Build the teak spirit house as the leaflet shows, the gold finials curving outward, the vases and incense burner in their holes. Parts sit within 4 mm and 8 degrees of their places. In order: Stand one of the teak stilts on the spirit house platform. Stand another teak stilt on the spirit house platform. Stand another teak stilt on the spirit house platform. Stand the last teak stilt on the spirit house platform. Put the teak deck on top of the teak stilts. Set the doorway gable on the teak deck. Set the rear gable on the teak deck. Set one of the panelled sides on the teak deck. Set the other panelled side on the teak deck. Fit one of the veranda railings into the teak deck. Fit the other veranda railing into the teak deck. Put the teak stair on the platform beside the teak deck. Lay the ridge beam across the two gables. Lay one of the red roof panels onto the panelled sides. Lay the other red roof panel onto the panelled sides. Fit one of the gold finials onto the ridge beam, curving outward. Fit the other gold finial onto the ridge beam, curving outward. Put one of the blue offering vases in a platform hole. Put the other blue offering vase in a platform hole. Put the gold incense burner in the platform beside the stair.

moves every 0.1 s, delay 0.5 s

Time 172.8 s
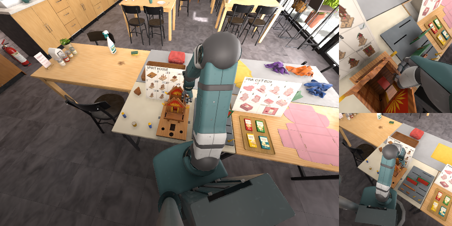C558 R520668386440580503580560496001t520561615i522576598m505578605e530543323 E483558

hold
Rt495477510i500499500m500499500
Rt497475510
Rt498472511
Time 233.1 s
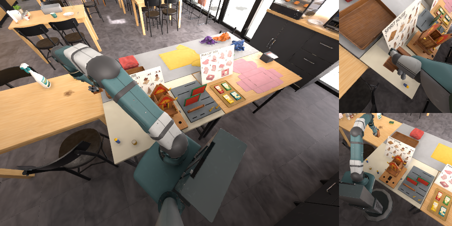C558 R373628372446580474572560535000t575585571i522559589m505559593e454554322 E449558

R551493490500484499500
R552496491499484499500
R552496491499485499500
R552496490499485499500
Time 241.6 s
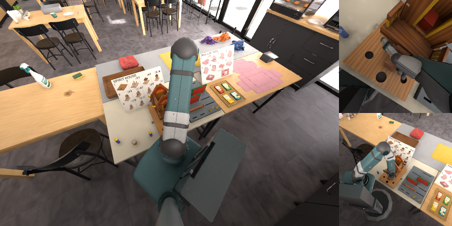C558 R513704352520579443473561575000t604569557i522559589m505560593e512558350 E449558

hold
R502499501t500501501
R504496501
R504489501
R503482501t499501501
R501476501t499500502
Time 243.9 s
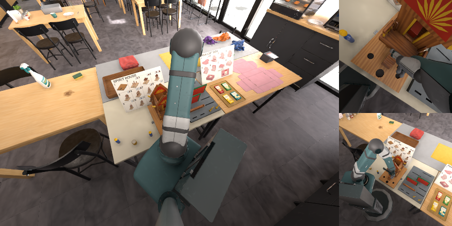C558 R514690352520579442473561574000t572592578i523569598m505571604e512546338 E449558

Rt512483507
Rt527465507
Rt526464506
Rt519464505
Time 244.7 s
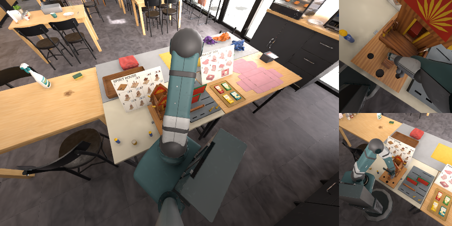C558 R514690352520579442473561574000t584569590i523569599m505571604e512546338 E449558

Rt492470504
Rt488475505
Rt486483507
R502497501500503500500t486490508
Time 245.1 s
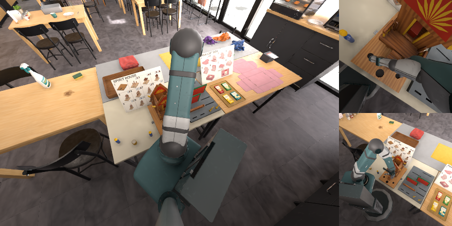C558 R514690352520579442473561574026t597529596i523569599m505571604e512546338 E449558

R504494501500508500500t487495507
R508493502499516500500t484496508
R513494503499523500500t482497508
R517496505499529500500t479497508
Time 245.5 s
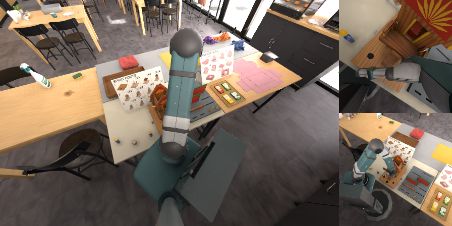C558 R514690352520579442473561574062t584494603i523569599m505571604e512546338 E449558

R520497506499534500500t480498507
R521498507498536500500t480499506
R521499510498536500500t480500505
R520499513498536499500t481501503
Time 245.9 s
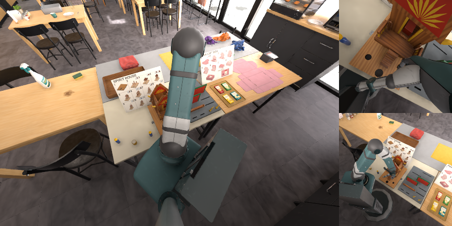C558 R517688353510579439486562577067t568488612i523569599m505571604e515545336 E449558

R519499516498536499500t481501502
R519500518498536499500t482501501
R519500520498536499500
R519499521498536498500
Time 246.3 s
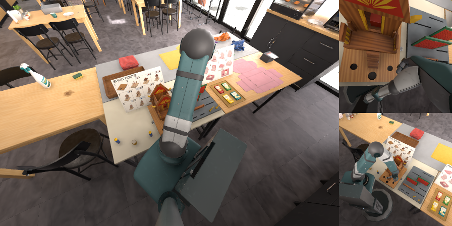C558 R525687356474577442531564570069t540486621i523569599m505571604e522546335 E449558

R519499522498536498500
R518500523497536498500
R518500524497536498500
R519500525497536498500
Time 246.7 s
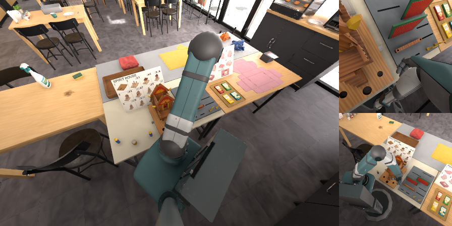C558 R532687364450576458561565545068t519487623i523569599m505571604e527548336 E449558

R519501524497536498500
R519503525497536497500
R519506525496536497500
R519512525496536497500
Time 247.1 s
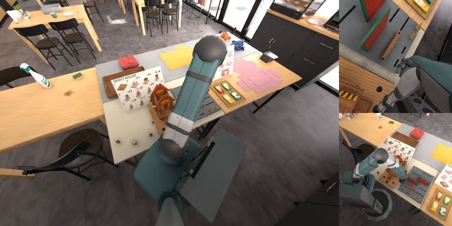C558 R541686376436576491577564498068t516487623i523569599m505571604e531551338 E449558

R518517523496534496500
R514522518497529497500
R510526513498523497500
R505522507499515498500
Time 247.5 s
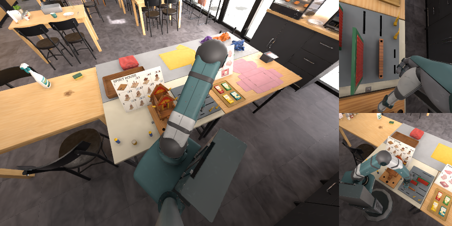C558 R549687387441579517568560459068t516487623i523569599m505571604e534557342 E449558

R502514503499508499500
R500506501
R499502500500501500500
hold
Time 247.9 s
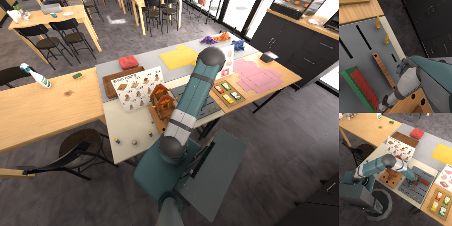C558 R556696396458583537544554428068t516487623i523569599m505571604e538567349 E449558

hold
Rt499511502
Rt498521502
Rt499526502
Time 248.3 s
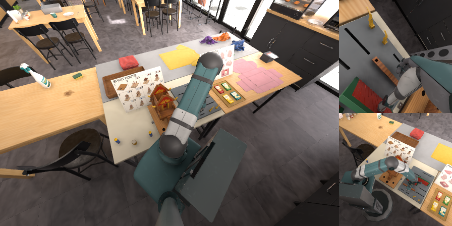C558 R558701398463584540536553423068t516487623i523569599m505571604e538570351 E449558

Rt500524500
Rt501517499
hold
hold
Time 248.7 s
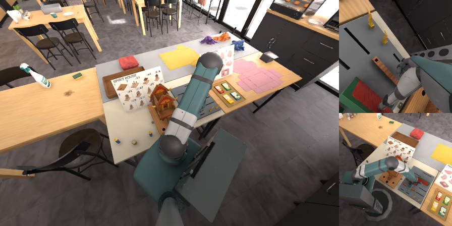C558 R558701398463584540536553423058t515497625i523569599m505571604e538570351 E449558

hold
hold
R500506500
R499512500
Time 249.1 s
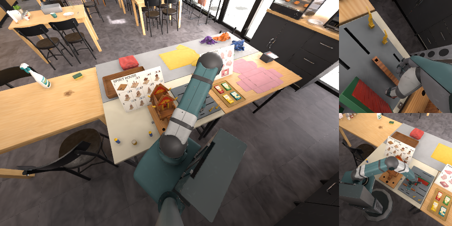C558 R558701398463584540536553423034t515521625i523569599m505571604e538570351 E449558

R499518500
R499522500501500500500
R499518501
R499511503
R499505502500500500500
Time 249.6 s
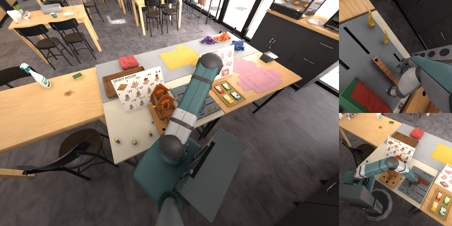C558 R557704398463584540536553423033t515522624i523569599m505571604e539572352 E449558

hold
hold
hold
Rt499510500
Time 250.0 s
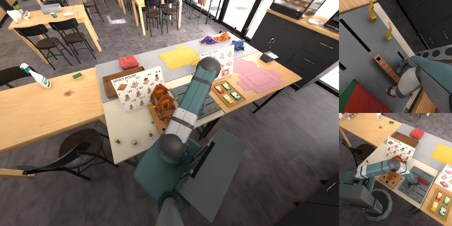C558 R557711398463584540536553423033t515522624i523569599m505571604e540578355 E449558

Rt501519497
Rt501520495
Rt503520494
Rt503517494
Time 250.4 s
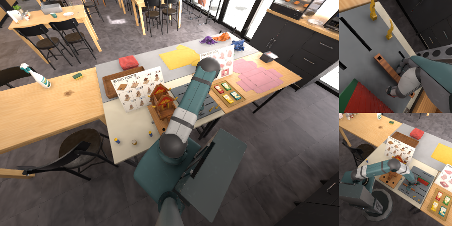C557 R557712399463584540536553423033t515522624i523569599m505571603e540578355 E449558

Rt503514496
Rt503514495
Rt503516493i500499500
Rt503519489
